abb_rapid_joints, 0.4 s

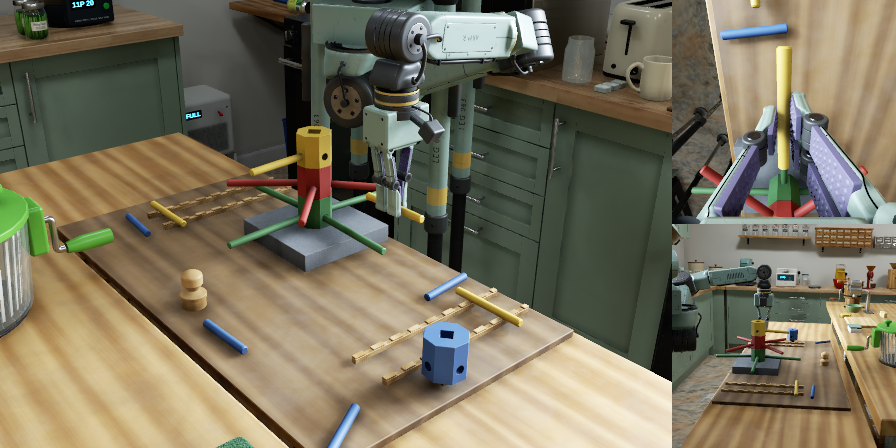R joints -84 113 75 103 65 98 -85, 631 212 148, 1 1 -100, 88 -48 1, 11. Torso joints 602. Base. Camera 1665 547 621, -84 -35 -43, -38 92 -1
MoveAbsJ [-84.4,112.5,75.0,103.2,65.0,98.0,-85.0], vmax, fine, tool0;
g_MoveTo 10.7;
Set_torso [601.8];
Set_base [0.0,0.0,0.0];

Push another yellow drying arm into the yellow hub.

MoveAbsJ [-83.6,112.7,65.7,111.3,59.4,102.1,-97.4], vmax, fine, tool0;
g_MoveTo 6.9;
Set_base [-0.1,0.0,0.0];
